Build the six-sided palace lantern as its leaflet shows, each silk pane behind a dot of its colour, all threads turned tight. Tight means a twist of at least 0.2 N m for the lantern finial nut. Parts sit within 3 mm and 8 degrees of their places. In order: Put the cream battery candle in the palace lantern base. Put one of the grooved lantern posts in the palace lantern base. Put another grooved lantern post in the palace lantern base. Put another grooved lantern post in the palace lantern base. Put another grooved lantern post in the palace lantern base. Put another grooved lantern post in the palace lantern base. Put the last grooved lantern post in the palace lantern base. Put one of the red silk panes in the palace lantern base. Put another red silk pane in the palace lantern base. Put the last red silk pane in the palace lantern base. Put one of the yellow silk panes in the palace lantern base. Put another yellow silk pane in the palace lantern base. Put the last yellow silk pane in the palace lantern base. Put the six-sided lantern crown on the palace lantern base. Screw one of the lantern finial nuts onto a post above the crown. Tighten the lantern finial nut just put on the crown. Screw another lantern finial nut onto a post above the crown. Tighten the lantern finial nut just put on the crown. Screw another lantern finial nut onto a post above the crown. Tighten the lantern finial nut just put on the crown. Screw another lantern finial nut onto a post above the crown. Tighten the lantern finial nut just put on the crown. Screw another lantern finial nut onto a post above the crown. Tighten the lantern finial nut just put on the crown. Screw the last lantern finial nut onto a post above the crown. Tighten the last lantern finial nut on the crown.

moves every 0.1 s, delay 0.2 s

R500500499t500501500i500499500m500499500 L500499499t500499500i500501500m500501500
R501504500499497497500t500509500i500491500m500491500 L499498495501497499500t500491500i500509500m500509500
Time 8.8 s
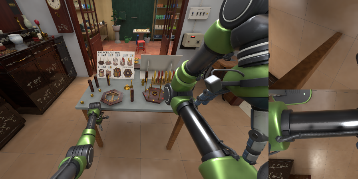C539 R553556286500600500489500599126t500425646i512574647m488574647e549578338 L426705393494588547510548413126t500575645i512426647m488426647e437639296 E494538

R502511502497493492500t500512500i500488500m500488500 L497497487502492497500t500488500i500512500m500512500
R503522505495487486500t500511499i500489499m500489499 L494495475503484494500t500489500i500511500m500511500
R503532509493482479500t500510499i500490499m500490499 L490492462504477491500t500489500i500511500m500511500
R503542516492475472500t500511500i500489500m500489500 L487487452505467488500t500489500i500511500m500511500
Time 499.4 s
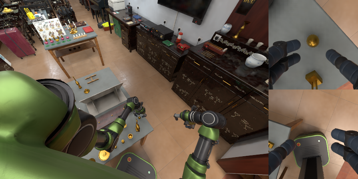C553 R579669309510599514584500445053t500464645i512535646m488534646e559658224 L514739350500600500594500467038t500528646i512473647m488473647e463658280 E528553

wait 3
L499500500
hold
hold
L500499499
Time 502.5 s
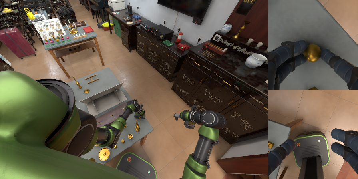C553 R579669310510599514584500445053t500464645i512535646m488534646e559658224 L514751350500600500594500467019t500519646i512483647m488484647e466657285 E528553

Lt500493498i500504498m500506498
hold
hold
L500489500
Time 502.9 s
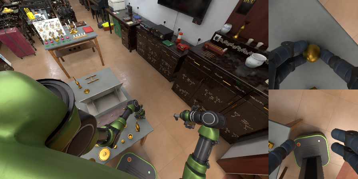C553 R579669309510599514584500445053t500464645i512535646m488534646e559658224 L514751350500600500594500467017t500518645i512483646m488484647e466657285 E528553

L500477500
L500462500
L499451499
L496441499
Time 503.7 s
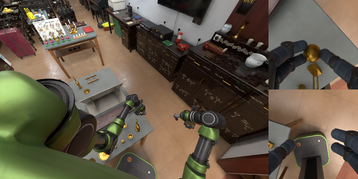C553 R579669310509599514584500445053t500464645i512535646m488534646e559658224 L511723351500600501595500469017t500517645i512483646m488484647e461658277 E528553

L454443515505487500500
L451445516506486500500t500492497
L450445517507486500500
L452448516507486499500
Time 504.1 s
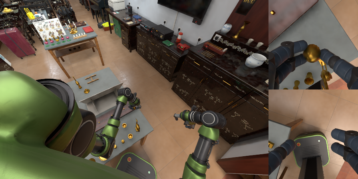C553 R579669310509599514584500445053t500464645i512535646m488534646e559658224 L499705356501600506598500481016t500517645i512483646m488484647e459659273 E528553

L455451515506486500500
L464460512505489500500
L473470508504492500500
L485483504
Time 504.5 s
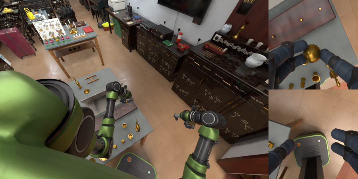C553 R579669310509599514584500445053t500464645i512535646m488534646e559658224 L482686362501599515600499499016t500517645i512483646m488484647e458659272 E528553

hold
L498498500500499501500
L500499499
hold
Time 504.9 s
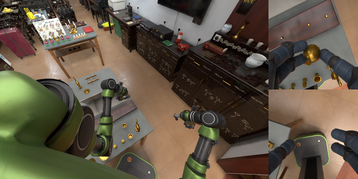C553 R579669310510599514584500445053t500464645i512535646m488534646e559658224 L478682364500599517600499503016t500517645i512483646m488484647e458659273 E528553

hold
hold
B496502503
B489506509
L498499498 B481511517
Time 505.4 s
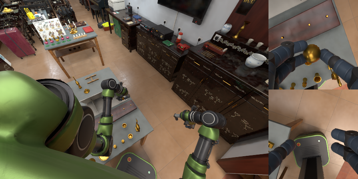C553 R579669310510599514584500445053t500464645i512535646m488534646e559658224 L478682364499599517600500503016t500517645i512483646m488484647e457659273 E528553

B473516524
B465520530
B458523535
B452526540
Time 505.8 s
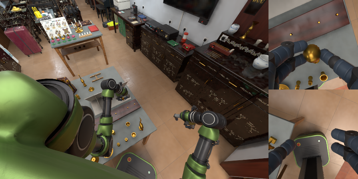C553 R578669309509599514584500445053t500464645i512535646m488534646e555658222 L477682363499599517600500503016t500517645i512483646m488484647e453658270 E528553

B447529544
B443530548
B440531551
B438533553
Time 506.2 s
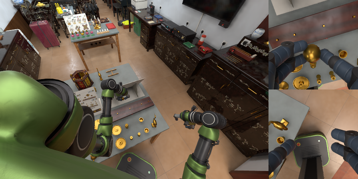C553 R579669309509599514584500445053t500464645i512535646m488534646e556658222 L477682363499599516600500503016t500517645i512483646m488484647e453659270 E528553

B437534553
B437533553
B439532552
B442531550
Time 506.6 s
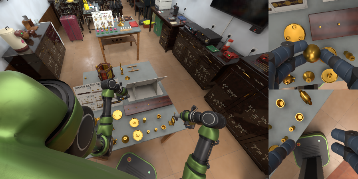C553 R579669309510599514584500445053t500464645i512535646m488534646e556658223 L478682363500599516600500503016t500517645i512483646m488484647e454659270 E528553

B445529547
B449527543
B455524538
B462521533
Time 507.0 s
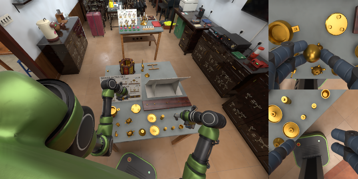C553 R580669310510599514584499445053t500464645i512535646m488534646e560658224 L478682364500599516600500503016t500517645i512483646m488484647e459659273 E528553

B469518527
B476514520
B484509514
B492504507
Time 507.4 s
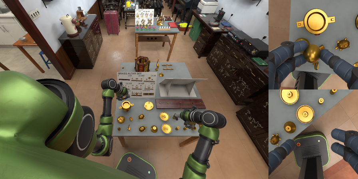C553 R580669310510599514584499445053t500464645i512535646m488534646e559658225 L479682364500599517600500503016t500517645i512483646m488484647e458659273 E528553

B497504500
B497510495
B495520490
B491530486
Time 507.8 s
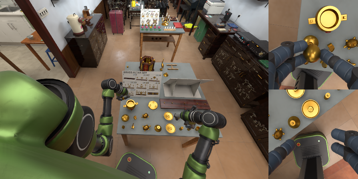C553 R579669310510599514584500445053t500464645i512535646m488534646e558658225 L478682364500599517600500503016t500517645i512483646m488484647e457659274 E528553

R492497499 B488539482
B486547479
Lt500492498i500507498 B484553475
B483557473
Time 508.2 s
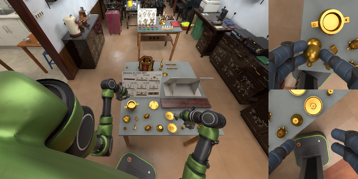C553 R578669310509599514584500445053t500464645i512535646m488534646e556658224 L476682363499599517600500503016t500517645i512483646m488484647e455659273 E528553

B482561471
B482563470
B481564470
B482564471
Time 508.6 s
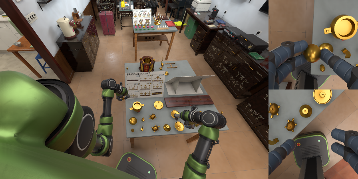C553 R579669310509599514584500445053t500464645i512535646m488534646e555658224 L478682364499599517600500503017t500517646i512483646m488484647e454659275 E528553

B482562471
B483557473
B484552476
B487546479
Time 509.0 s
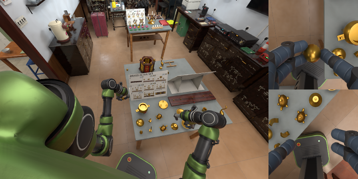C553 R580669310510599514584500445053t500464645i512535646m488534646e557658224 L478682364500599517600500503017t500517646i512483646m488484647e456659274 E528553

B489538482
B491529486
B494519490
B497510495
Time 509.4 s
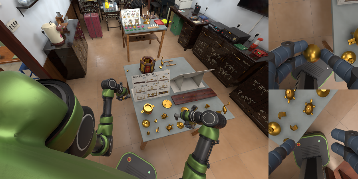C553 R580669310510599514584499445053t500464645i512535646m488534646e559658224 L479682364500599516600500503017t500517646i512483646m488484647e458659274 E528553

B499505497
B501508495
B503516490
B505526486
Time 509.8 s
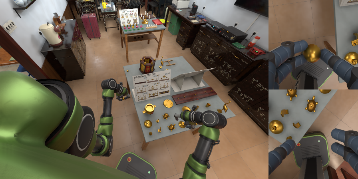C553 R580669310510599514584500445053t500464645i512535646m488534646e559658225 L478682364499599517600500503017t500517646i512483646m488484647e458659274 E528553

B506534481
B507542476
B509548472
B510553469
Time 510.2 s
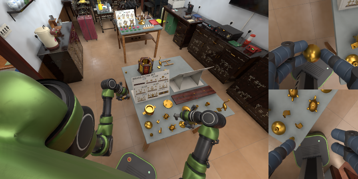C553 R578669310509599514584500445053t500464645i512535646m488534646e557658226 L477682364499599517600500503017t500517646i512483646m488484647e456659275 E528553

B511557467
B512561465
B513563463
B513564462
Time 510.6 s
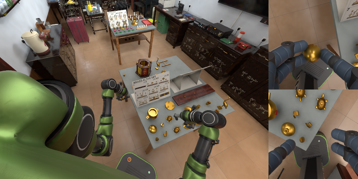C553 R579669310509599514584500445053t500464645i512535646m488534646e556658226 L478682364499599517600500503017t500517646i512483646m488484647e455659277 E528553

B512564462
B512563463
B512560465
B511557467
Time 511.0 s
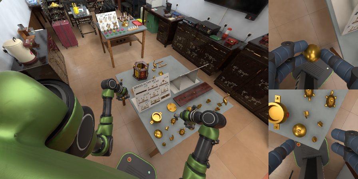C553 R579669310510599514584500445053t500464645i512535646m488534646e559658224 L478682364500599517600500503017t500517646i512483646m488484647e458659273 E528553

B510552470
B509546473
B508539477
B506532481
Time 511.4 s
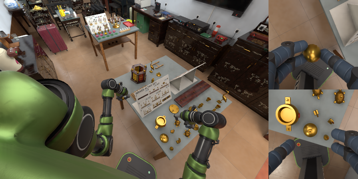C553 R580669309510599514584499445053t500464645i512535646m488534646e558658224 L478682363500599516600500503017t500517646i512483646m488484647e457659275 E528553

B504525485
B502516490
B501508495
B503505497
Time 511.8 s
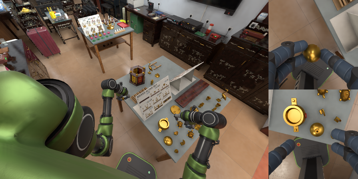C553 R580669309510599514584499445053t500464645i512535646m488534646e560658223 L478682363500599516600500503017t500517646i512483646m488484647e458659272 E528553

B507509493
B514518486
B520527480
B526534474
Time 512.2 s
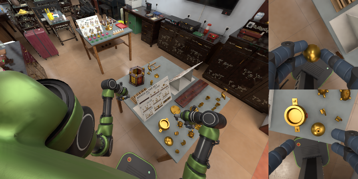C553 R579669310509599514584500445053t500464645i512535646m488534646e559658226 L478682364499599517600500503017t500517646i512483646m488484647e457659275 E528553

B531540469
B536546464
B539550461
B542552459
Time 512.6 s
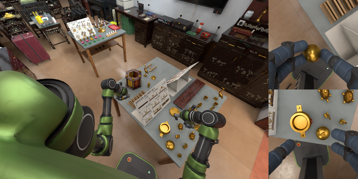C553 R579669310510599514584500445053t500464645i512535646m488534646e558658227 L478682364500599517600500503017t500517646i512483646m488484647e457659278 E528553

B543553458
B543553457
B542553457
B541551459
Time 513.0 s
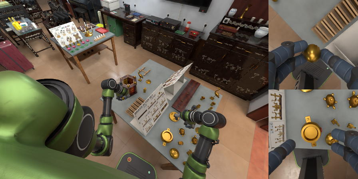C553 R579669310510599514584500445053t500464645i512535646m488534646e558658227 L478682364499599517600500503017t500517646i512483646m488484647e457659278 E528553

B538547463
B534542467
B529537471
B523531476
